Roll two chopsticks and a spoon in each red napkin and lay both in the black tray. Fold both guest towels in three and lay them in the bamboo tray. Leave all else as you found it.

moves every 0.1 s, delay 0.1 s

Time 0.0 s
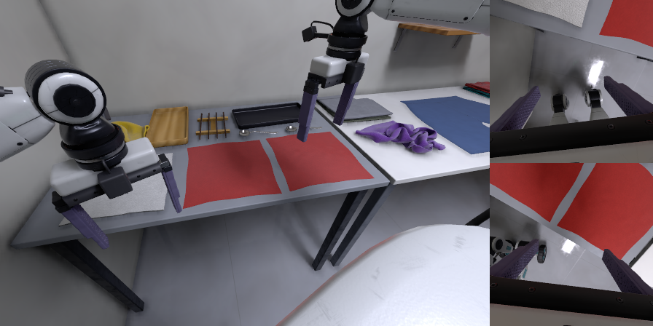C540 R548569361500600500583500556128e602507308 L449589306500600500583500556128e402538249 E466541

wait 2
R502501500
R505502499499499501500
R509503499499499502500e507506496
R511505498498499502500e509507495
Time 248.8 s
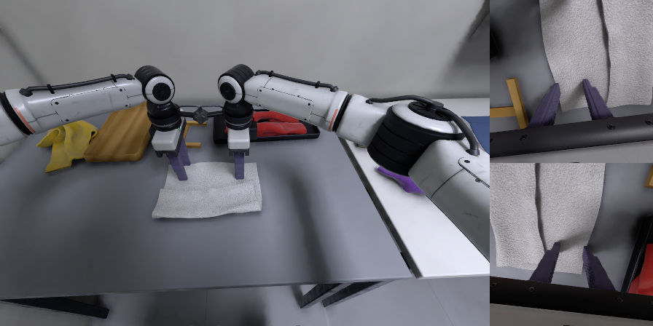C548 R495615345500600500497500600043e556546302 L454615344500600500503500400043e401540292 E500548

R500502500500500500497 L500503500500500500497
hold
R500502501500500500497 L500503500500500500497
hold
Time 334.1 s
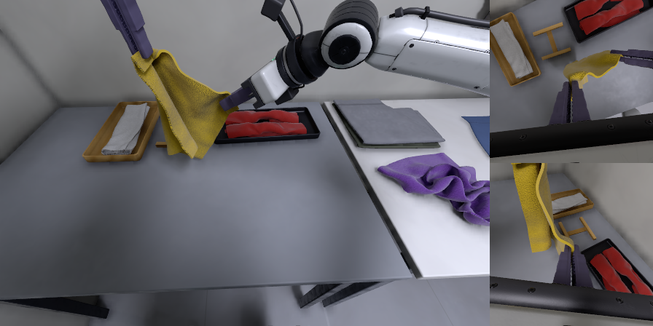C548 R488562350435564541553499585004e599526290 L455534343503599517597501477005e405495281 E500548

R507492501496494492500 L496503502500516504500
R506492501496494492500 L496503502500516504500
R507492501496495493500 L497503502501516503500
R507492501496496493500 L496503502501515503500
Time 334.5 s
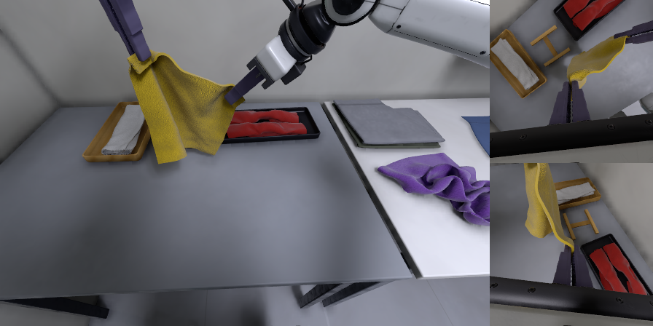C548 R491558351441575530544499590004e594521292 L453535344502599517587506452005e404497282 E500548

R506492500496495493500 L496503503501515503500
R506492501497495492500 L497504503501516503500
R505494501498494490500 L497505503501515504500e499501500
R504494500499494489500 L497506503500514504500e499501499
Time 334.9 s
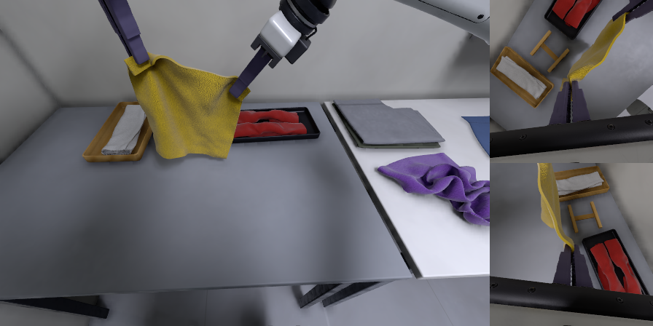C548 R494555351447581523538499592004e590518294 L451536345502598518575510434005e403498282 E500548

R503495500501494489500 L497506502500515503500
R502496501502494489500 L497506503500515503500
R502496501501494488500 L497506503500514503500
R503495501501494488500 L497506503500514503500
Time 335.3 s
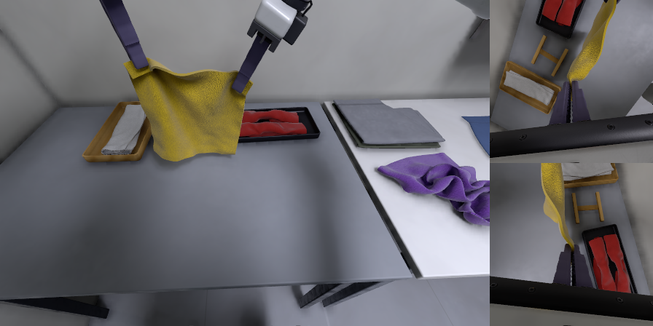C548 R495553351459589518528493596004e581513296 L450539347500598518558514419005e403499283 E500548

R503495501502493488500 L496506503500514503500
R502495501502493488500e477485499 L497507503500514502500
R502495501501494488500 L497507503500514502500
R502494502501494488500 L497506503500514503500
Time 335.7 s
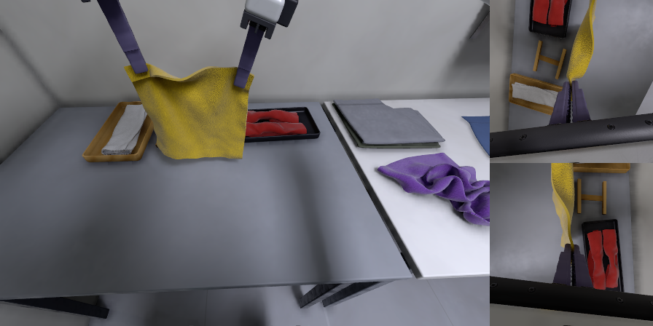C548 R497550351476596516515487598004e568506296 L449543348500599517536516408005e402502284 E500548

R503494502502494488500 L497506503501514503500
R503495501502494488500 L497506503501514503500
R502495500501494490500 L497505503500513503500
R502495501501495491500 L498505503500511502500e501500501
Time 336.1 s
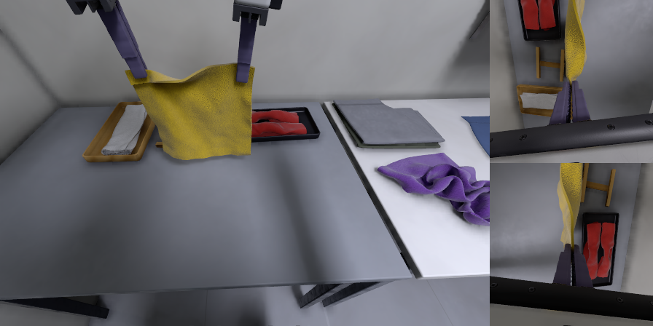C548 R498548352490598516505484599004e560503295 L447545349500598518517518403005e401504284 E500548

R502497501501496493500 L499504502500508502500
R500498501501497496500 L499502501500505501500
hold
R500500500
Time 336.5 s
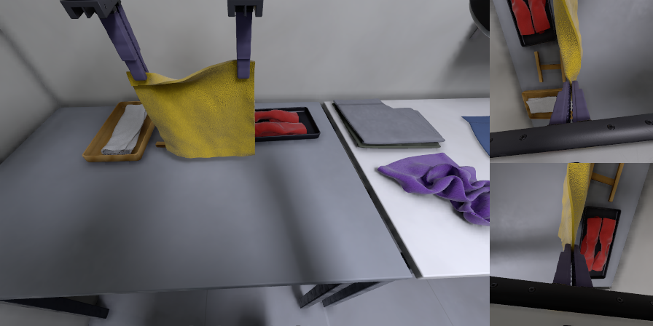C548 R498546352499598517496483598004e554501294 L447546350499598518504518402005e401504284 E500548

hold
hold
hold
hold
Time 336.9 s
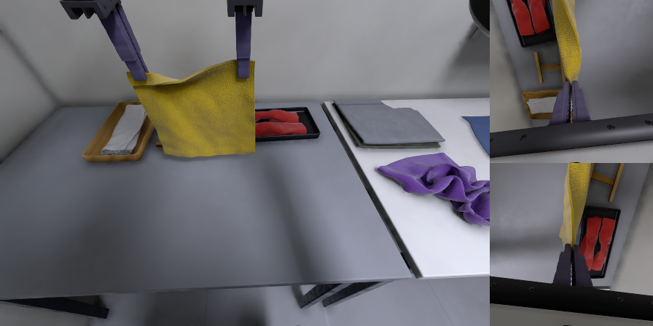C548 R498546352499598518496482598004e554501294 L447546350499598518504518402005e401504284 E500548

hold
hold
hold
hold
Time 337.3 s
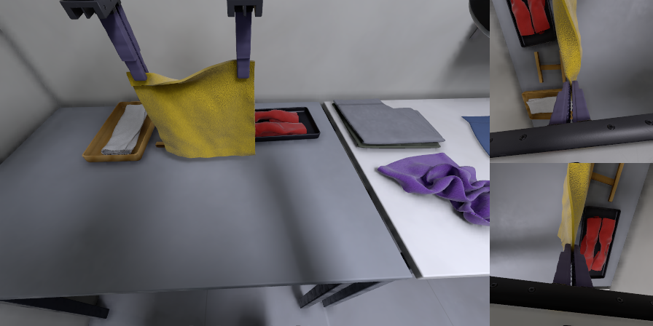C548 R498546352499598517496482598004e554501294 L447546350499598518504518402005e401504284 E500548

hold
hold
hold
hold
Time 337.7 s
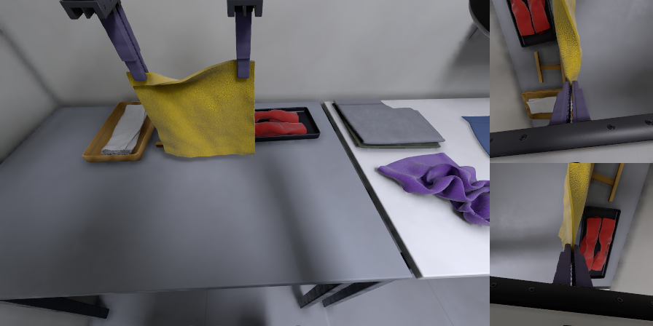C548 R498546352499598517496483598004e554501294 L447546350499598518504518402005e401504284 E500548

hold
hold
hold
hold
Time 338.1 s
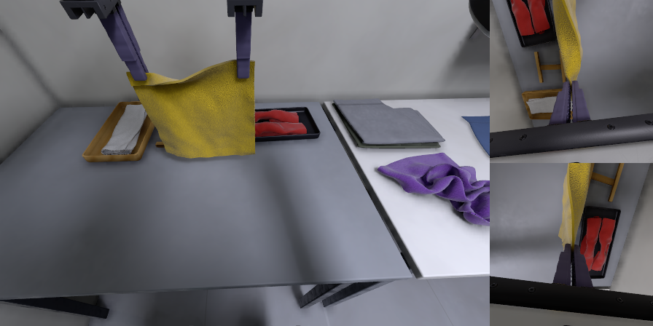C548 R498546352499598517496483598004e554501294 L447546350499598518504518402005e401504284 E500548

hold
hold
hold
hold
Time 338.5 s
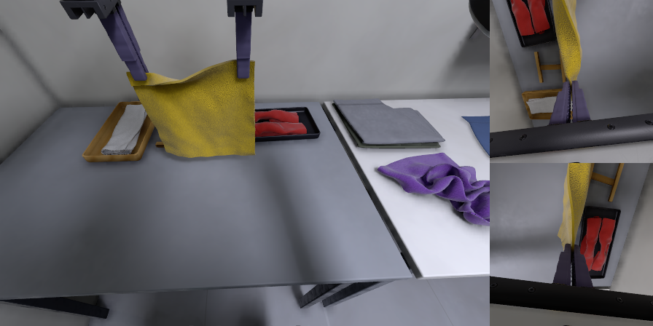C548 R498546352499598517496483598004e554501294 L447546350499598518504518402005e401504284 E500548

hold
hold
R500502501 L500501501
R501504503501500500500 L500503503501500500500
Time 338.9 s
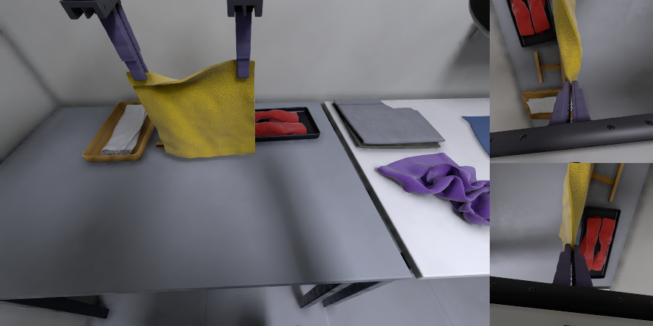C548 R498546352499598517496482598004e554501294 L447546350499598518504518402005e401504284 E500548

R501508506502500500500 L499508507502500500500
R501511509503500500500 L498511510503500500500
R501515510503500500500 L497514511504501500500
R502517508503500500500 L497516510504501500500
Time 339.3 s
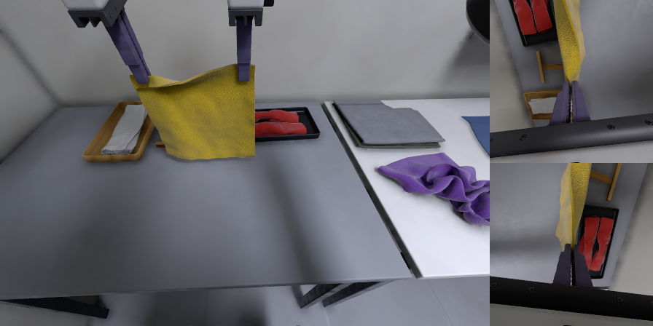C548 R499550355499598521497479598004e556504295 L446550354499598521504521402005e400507285 E500548

R501517504503500500500 L499517506503500500500
R501517499e510503501 L500517501
R501516493 L500516494
R501515489 L500516489
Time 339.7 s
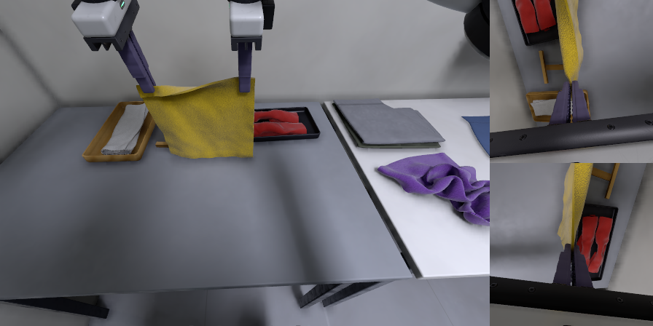C548 R499557357499597524497476597004e559506296 L446557356499597524504524403005e398509285 E500548

R500514485 L500514486499500500500e490503494
R501513484499500500500 L500513485e491501494
R501513484498500500500 L501513484499500500500
R500514484 L501514483498500500500
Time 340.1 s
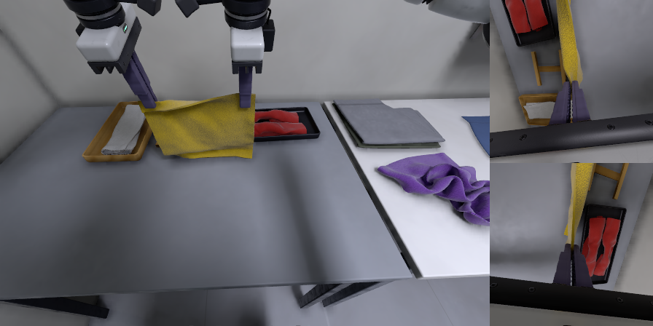C548 R499564351499597524497476597004e564507297 L446563350499597524504524403005e393511282 E500548

R500514484498500500500 L500514484
R501513483498500500500 L500513484498500500500
R501513483497499500500 L501513483498500500500
R501513484 L501514483498501500500
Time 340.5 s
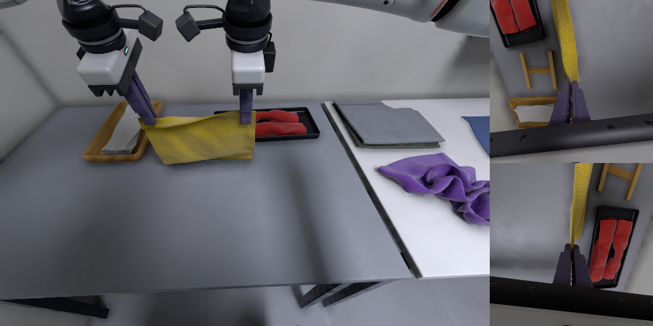C548 R500570343499598521497479598004e569509297 L446570342499598521504521402005e389514280 E500548

R501513484498500500500 L500514484498501500500
R500514483498500500500e504501500 L500513484497500500500
R500514483497500500500 L501513483497500500500
R501513484497500500500 L501514483497500500500
